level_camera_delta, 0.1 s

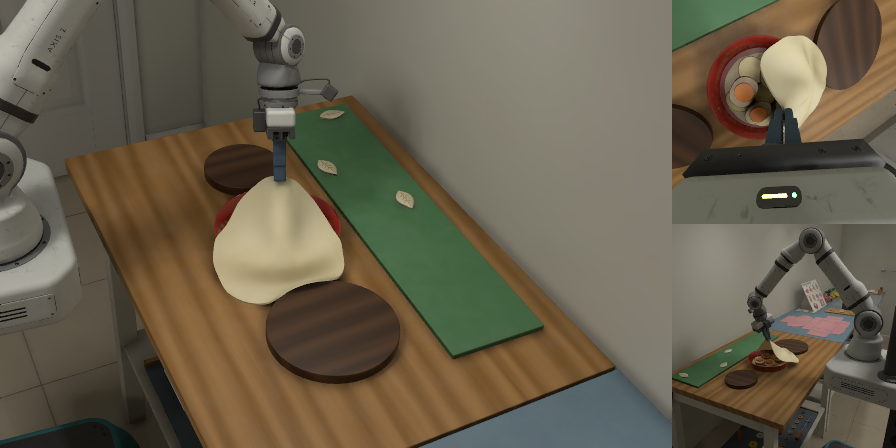R -48 976 1367, 3 93 -36, 10 -36 -93, 2. Base. Camera 1125, 3 62 78, 100 -5 0

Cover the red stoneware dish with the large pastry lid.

R497523527491500499502 B500500500
